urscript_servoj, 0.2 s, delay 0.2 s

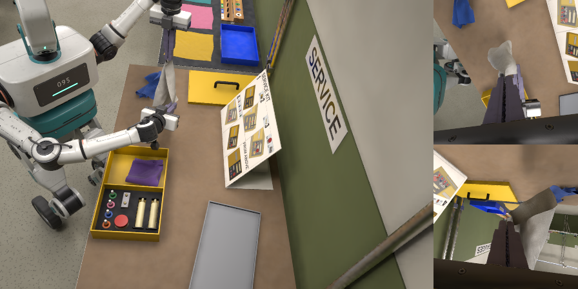R joints 85 -5 -80 59 -42 58 -67, 410 280 173, -38 84 -38, -91 -42 -2, 2. L joints 163 49 -123 87 -44 113 153, 357 304 367, 6 -8 -99, 89 45 2, 2. Torso joints 239. Base. Camera 1078 -420 1131, -34 54 -77, 75 65 13
servoj([1.4822, -0.0858, -1.3887, 1.0378, -0.7275, 1.0068, -1.1691]) # right
rq_move(251) # right
servoj([2.8500, 0.8482, -2.1504, 1.5142, -0.7743, 1.9718, 2.6742]) # left
rq_move(251) # left
set_torso([0.239])
set_base([0.000, 0.000, 0.0000])

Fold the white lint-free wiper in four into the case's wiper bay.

servoj([1.6897, -0.0653, -1.4493, 1.0387, -0.7921, 1.1382, -1.0569]) # right
rq_move(255) # right
servoj([2.8409, 0.9196, -2.0811, 1.5613, -0.7860, 2.0133, 2.4413]) # left
rq_move(255) # left
set_base([0.000, 0.000, -0.0002])
